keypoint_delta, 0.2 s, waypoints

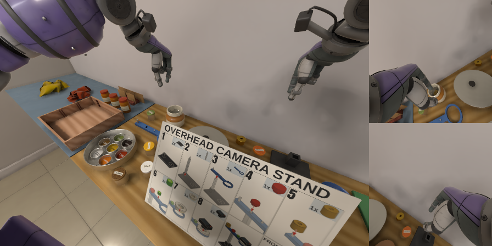R 313 161 331, 0 100 0, 50 0 86, 17, tips 15 25 124, 15 70 125, 6 43 74, -10 40 66. L -72 163 424, 0 100 0, -50 0 -87, 12, tips 16 -28 125, 15 -66 126, 6 -43 74, -10 -40 66. Base. Head 20 40. Camera 1299, 0 64 77, 100 0 0

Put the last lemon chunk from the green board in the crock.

R502501499502499505497499497t500499500i500500500m500500500r500500500 L502500500497499495502499503t500500500i500500500m500500499r500500500 B499492493
